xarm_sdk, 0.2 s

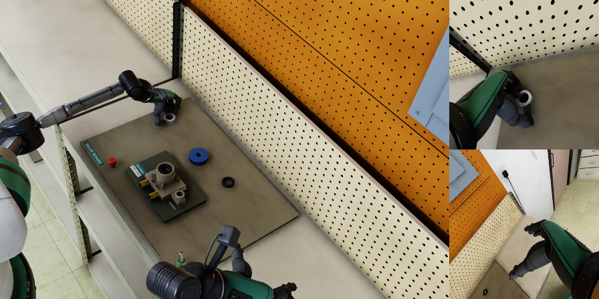R 550 -149 434, 44 70 -56, 70 -66 -28, 96, tips 15 -12 123, 21 106 124, 4 106 125, -13 107 122, -28 104 102. L 504 644 15, 18 -19 -96, -71 -71 1, 30, tips 16 -16 107, 16 -78 108, 6 -44 74, -10 -40 66, -21 -39 59. Base. Camera 321 -584 1261, 20 64 -74, 98 -20 8
right.set_servo_cartesian([549.7, -149.5, 433.8, -153.4, -51.1, 25.2])
right.set_gripper_position(850)
right.move_thumb(14.9, -12.0, 123.1)
right.move_index(21.1, 105.6, 124.2)
right.move_middle(3.9, 106.3, 125.3)
right.move_ring(-12.5, 106.7, 121.6)
right.move_little(-28.1, 104.4, 102.2)
left.set_servo_cartesian([503.6, 644.3, 15.2, 179.5, -15.3, -44.8])
left.set_gripper_position(263)
left.move_thumb(15.9, -16.2, 107.3)
left.move_index(16.2, -77.8, 107.7)
left.move_middle(6.4, -43.9, 74.0)
left.move_ring(-9.6, -39.9, 65.7)
left.move_little(-21.3, -39.3, 59.2)
base.move(0.0, 0.0, 0.0)

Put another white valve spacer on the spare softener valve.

right.set_servo_cartesian([549.8, -149.6, 433.7, -153.4, -51.1, 25.2])
left.set_servo_cartesian([503.8, 644.4, 9.8, 179.5, -15.3, -44.8])
left.set_gripper_position(267)
left.move_thumb(16.4, -16.3, 107.5)
left.move_index(16.2, -77.7, 107.6)
left.move_middle(6.4, -44.0, 74.0)
left.move_little(-20.7, -39.4, 58.6)
